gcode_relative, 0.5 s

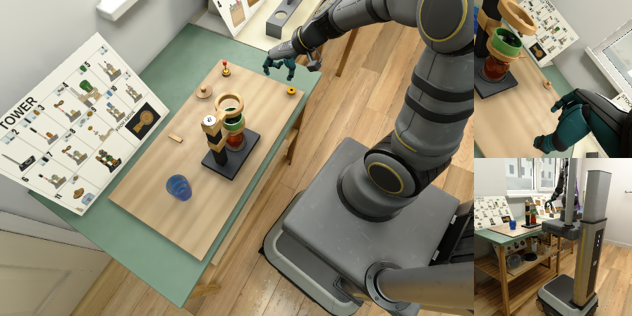R 418 -134 919, 0 -1 -100, 96 29 0, 33, tips 13 8 104, 13 70 105, 5 37 63. Base. Camera 137 320 1486, 33 -29 -90, -77 -64 -8

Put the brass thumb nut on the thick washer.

G91 G1 X-6.3 Y-58.6 Z-83.9 A1.1 B0.1 C-1.5 S32.5
